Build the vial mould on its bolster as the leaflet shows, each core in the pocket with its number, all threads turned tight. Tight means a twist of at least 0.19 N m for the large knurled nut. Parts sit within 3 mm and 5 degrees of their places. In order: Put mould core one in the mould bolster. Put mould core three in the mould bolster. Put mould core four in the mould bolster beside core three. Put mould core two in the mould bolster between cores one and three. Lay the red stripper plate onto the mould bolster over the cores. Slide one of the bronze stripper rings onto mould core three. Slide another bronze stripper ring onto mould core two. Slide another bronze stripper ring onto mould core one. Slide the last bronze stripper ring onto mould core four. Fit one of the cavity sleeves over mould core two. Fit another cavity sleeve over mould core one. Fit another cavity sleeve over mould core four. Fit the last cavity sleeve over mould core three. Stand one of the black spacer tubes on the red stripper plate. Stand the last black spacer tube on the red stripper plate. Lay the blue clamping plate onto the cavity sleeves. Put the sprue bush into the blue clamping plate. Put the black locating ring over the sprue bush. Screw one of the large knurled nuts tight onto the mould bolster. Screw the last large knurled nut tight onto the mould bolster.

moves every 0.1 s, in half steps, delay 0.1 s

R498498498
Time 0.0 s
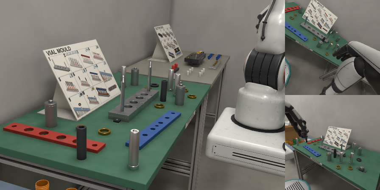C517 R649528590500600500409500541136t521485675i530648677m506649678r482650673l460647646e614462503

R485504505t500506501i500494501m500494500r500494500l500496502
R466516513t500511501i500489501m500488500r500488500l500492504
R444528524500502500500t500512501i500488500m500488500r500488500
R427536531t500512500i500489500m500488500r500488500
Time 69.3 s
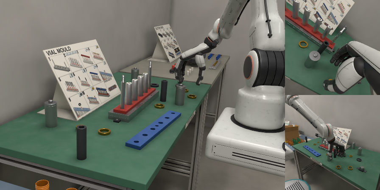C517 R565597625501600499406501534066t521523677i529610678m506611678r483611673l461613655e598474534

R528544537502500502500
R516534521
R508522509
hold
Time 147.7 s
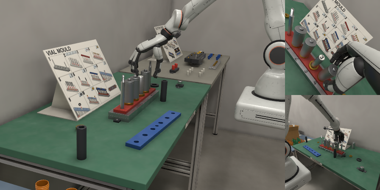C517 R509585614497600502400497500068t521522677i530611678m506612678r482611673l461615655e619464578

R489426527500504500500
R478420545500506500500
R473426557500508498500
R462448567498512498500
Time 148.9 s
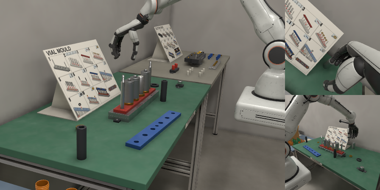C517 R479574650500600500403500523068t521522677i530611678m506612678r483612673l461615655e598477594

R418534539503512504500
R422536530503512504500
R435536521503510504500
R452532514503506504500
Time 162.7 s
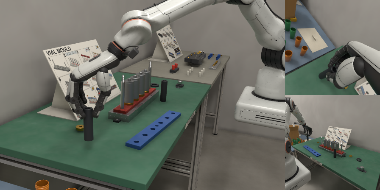C517 R465585478499600500401499488017t523548675i531586677m505588679r482582673l461584655e585488534

R526446591500492498500t500529488m501485493
R528446590502492498500
R528448590502492498500
R528448590500494498500
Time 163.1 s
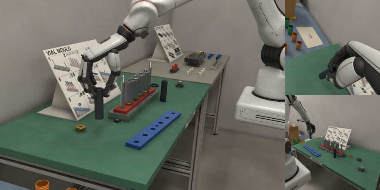C517 R471574497499600499402499482017t523548675i531586677m505587678r482582673l461584655e594476545

R527446593500492498500
R529446592502492498500
R528448590502492498500
R528448588502492498500m502484493
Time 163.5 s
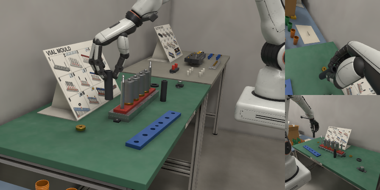C517 R476564517499600499403499476017t523549675i531586677m504587678r482582673l461584655e604469555

R526446591500492500500
R528446590500494498500
R528450588502494498500
R524458577502494498500
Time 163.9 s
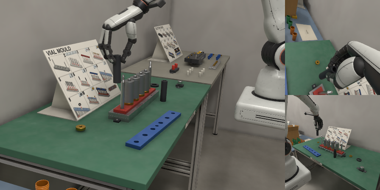C517 R482553536499600499404499471017t523548675i531586677m505587678r482582673l461584655e613464561

R519468565500494498500
R514486548
R511502533502498500500
R507504515502498500500
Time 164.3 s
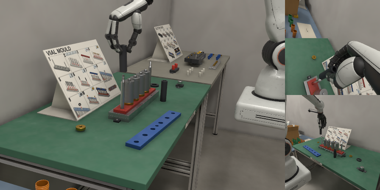C517 R486548550499600499406499467017t523548675i531586677m505587678r482582673l461584655e617463565

hold
hold
hold
R506504501503500505500t499529489m502483492
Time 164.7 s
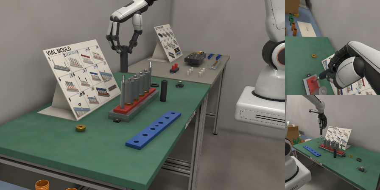C517 R486549552499600500406499466017t523548675i531586677m505587678r482582673l461584655e617463565

R508512500506500509500
R508524500504500507500
R504536501
R502544502t500529489i498483494
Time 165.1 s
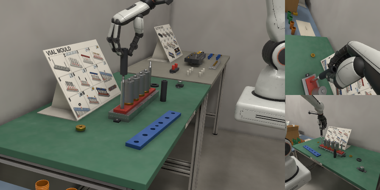C517 R487552552495600502406496466017t522548675i531585677m505587678r482582673l461584655e619462565

R502546502
R504548501
R504548501500500502500
R502546502
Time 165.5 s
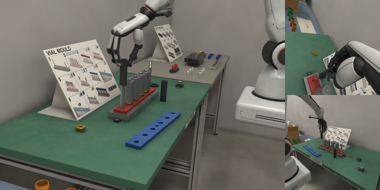C517 R487563552495600502406496466017t522548675i531585677m505587678r482582673l461584655e616463565

R502546502t500528489
R502546502
R502546502
R504548501
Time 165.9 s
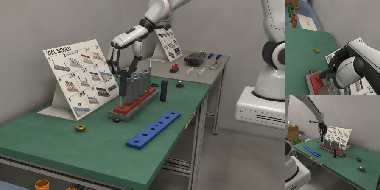C517 R486574552495600503406496466017t522548675i531585677m505587678r482582673l461584655e611465565

R504546501
R502536502
R503526504
R503512504
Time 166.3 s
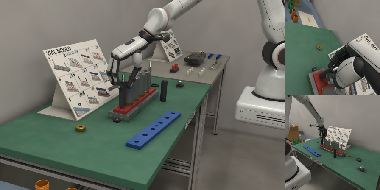C517 R486585552495600503406496466017t522548675i531585677m505587678r482582673l461584655e607467565

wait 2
R502498502t500521493i498488496m501487494
Rt500507498i499496499m500495498
Rt500499500i500501500m500501500r500501500l500501500
Rt500499500i500501500r500502500l500502500
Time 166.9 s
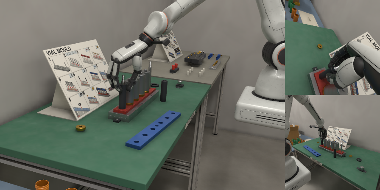C517 R486587552494600503406496466020t522546675i531586678m505588679r482582673l461584655e606467565

Rt500499500i500502500m501502500r500503500l500503500
Rt500498500i500502500m500502500r500503500l500503500
Rt500495500i500505500m500506500r500507500l500507500
Rt499488500i499513500m500511499r500512499l499516500
Rt500486501i499516500m501513499r500512499l499518500
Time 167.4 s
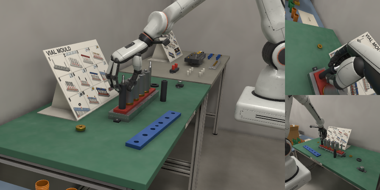C517 R486587552494600503406496466027t522543675i531590678m505592679r482587673l461589655e606467565

Rt500490501i499510500m501508500r500514500l501513500
Ri500503500m500503500
Ri500499500
hold
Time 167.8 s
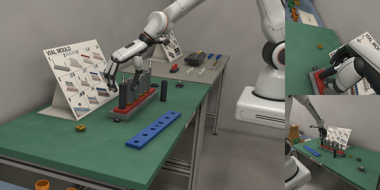C517 R486587552494600503406496466054t521530676i530605678m506604678r482604672l461608655e606467565

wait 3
R502496502
hold
R502492502
R504474501
R504448501
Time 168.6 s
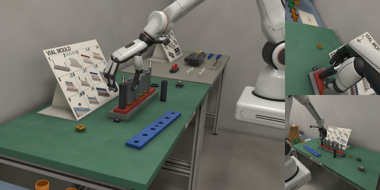C517 R486587552494600503406496466054t521529676i530604678m505604678r482605673l461608655e606467565

R505420503500502500500
R510408510500506500500
R523424532500516498500
R539450553500528498500
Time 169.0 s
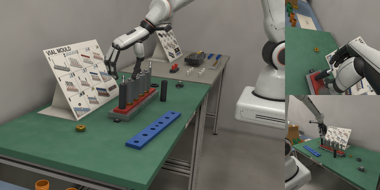C517 R487572553494600503405495468054t521529677i530604678m505604678r482605673l461608655e614464565

R548482564500534498500
R550498567500538498500
R548508568500538498500
R548512566502536498500
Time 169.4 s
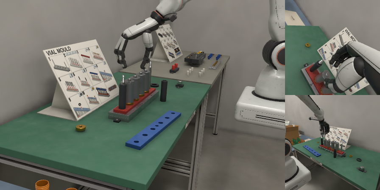C517 R496566565495600502400496492054t521529677i530604678m505604678r482605673l461608655e626461566

R550512567501536496500
R550512567501536496500
R548512568502536498500
R550514567502538498500
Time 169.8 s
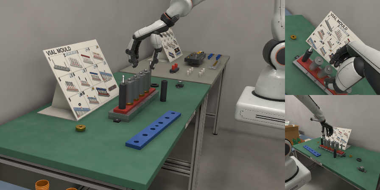C517 R507568579497600502402497519054t521529677i530604678m505604678r482605673l461608655e634460566

R550514567500538498500
R550514567500536498500
R550516567502536498500
R550520567502538498500
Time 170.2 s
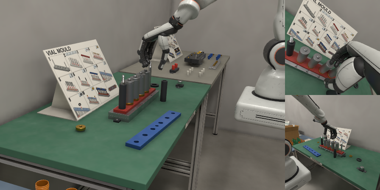C517 R517571593498600501411498546054t521529677i530604678m505604678r482605673l461608655e639459565

R548528568502538498500
R548534566502536498500
R542542555500530498500
R533548542500524498500
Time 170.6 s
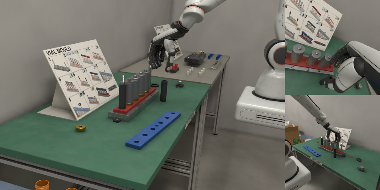C517 R527577608498600501427499568054t521529677i530604678m505604678r482605673l461608655e640459565

R522546526502514498500
R511536512502506498500
R507520503
R504506501502502500500
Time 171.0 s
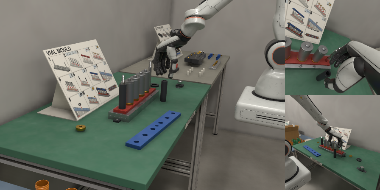C517 R531586614499600500436500576054t521529677i530604678m505604678r482605673l461608655e635459567

hold
hold
hold
hold
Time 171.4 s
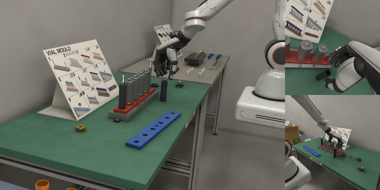C517 R532587614500600501436499577054t521529677i530604678m505604678r482605673l461608655e635459567

R500500500
hold
R500500500
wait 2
R502514500t500506500i500495500m500494500r500495500l500496500
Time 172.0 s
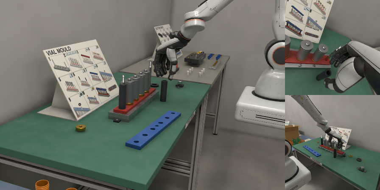C517 R532587614500600501436499577054t521529677i530604678m505604678r482605673l461608655e635459567

R500530498t500511500i500490500m500489500r500489500l500490500
R500540498t500512500i500489500m500488500r500488500l500489500
R502538500t500510500i500489500m500488500r500488500l500489500
R502530500500500502500t500510500i500489500m500490500r500489500l500488500
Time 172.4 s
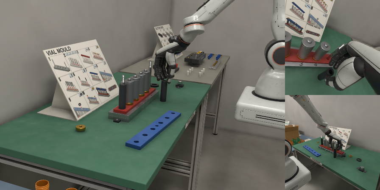C517 R531593614500600500436500577034t522539677i530594678m505594678r482595673l461599655e630460569

R502520500i500496500m500495500r500495500l500495500
R502510500t500504498i499498499m500498499r500496500l500495500
Rt501518494i499492497m501494497
Rt503530488i499484494m501490495
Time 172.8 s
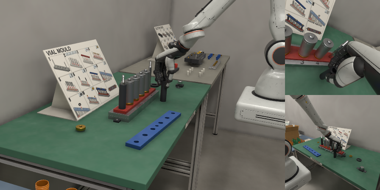C517 R531597614499600501436499577022t522545677i530588678m505588679r482585673l461589655e627461570

Rt503534486i499482493m501489495
Rt502531488i499483494m501487495r500498500l500498500
Rt500521493i499488497
Rt499519494i499489497m501486495
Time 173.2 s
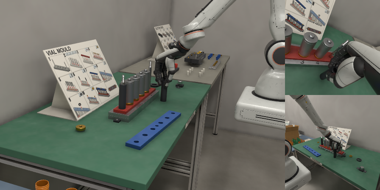C517 R531598614499600501436499577015t523551675i530584677m505589678r482583673l461586655e627461570

R502496500i499490497
R502480500m501487495
R500456502
R498428502t500524491i498489496m502485494r500498500l500498500
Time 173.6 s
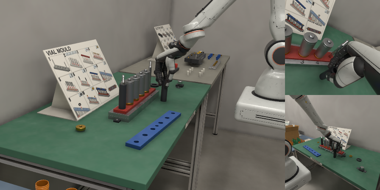C517 R532596614499600501436499577015t523549675i531583677m505588679r482582673l461584655e628460569

R497408505t500526490i498487496m502484494
R490398510t500529489i499486495
R479398516t500528489m501483493
R470402524t500527490i499487495
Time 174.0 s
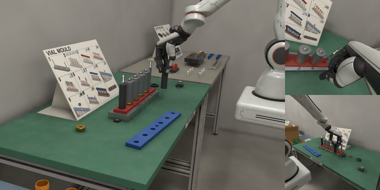C517 R530578615499600501436498577015t523550675i530583677m505589679r482580673l461583655e639459566

R465402529t500525491i498489496
R464404532t500523492i498490497
R464410532t500521492i499491497m502483493
R462432534t499520493i499492497m502484493
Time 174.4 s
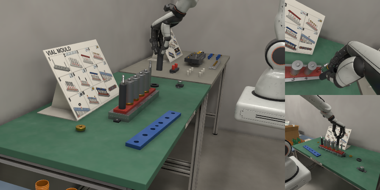C517 R523558621499600501436499577014t522550675i530582677m504589679r482580673l461582655e640459565

R462454534t499518494m502485494
R469482527i499493498m502484493
R481502518t499518494i499494498
R494506509t499518494
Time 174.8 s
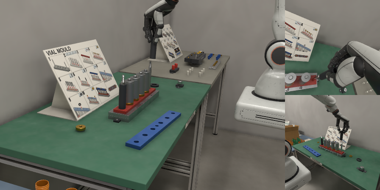C517 R515548627500600500436500577015t522549676i530582677m505589679r482580673l461582655e634460568

R499500504
hold
Rt499517494i499495498
R502496498502498500500
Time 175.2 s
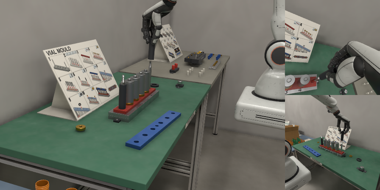C517 R514549629499600500436499577015t522549676i530582677m505589679r482580673l461582655e632460569

R499502494508498498500
R496510493514500497500t499519494i499494498
R497524495t499520494i499493498m501483493
R500536498504500499500t499520493r500499500l500499500
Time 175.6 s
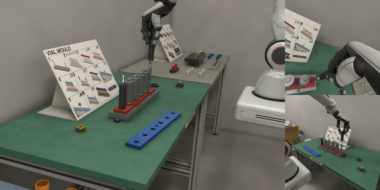C517 R513551628501600506436496576015t522549676i530582677m505589679r482580673l461582655e632460569

R504544499
R502546500t499519494i499494498m502484493
R504550499t499517494i499495498m502485493
R502548500t498516495
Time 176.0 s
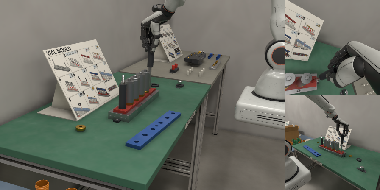C517 R513560628501600507436495576015t522549676i530581677m504589679r482579673l461582655e628460570

R502546500
R502546500i499496499m502484493
R504548499
R502548500
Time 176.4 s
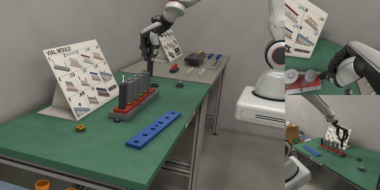C517 R513572628501600507436495576015t521549676i530581677m505589679r482579673l461582655e624461571

R502546500t499516495m501486494
R502544500t499515495i500497499
R502536500
R502526500m501484493
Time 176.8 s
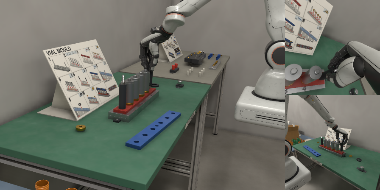C517 R513583628501600507436495576015t521549676i530581677m505589679r482579673l461582655e619463573

R504512499t499514496
hold
hold
hold
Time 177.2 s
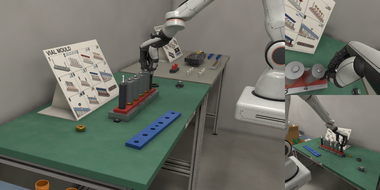C517 R513587628501600507436495576015t521548676i530581677m504588679r482579673l461582655e617464574

R502500502t499511497i499499500m502488495
Rt500504499i500499500m501496499
Rt500499500i500501500m500501500r500501500l500501500
Rt500499500r500502500l500502500
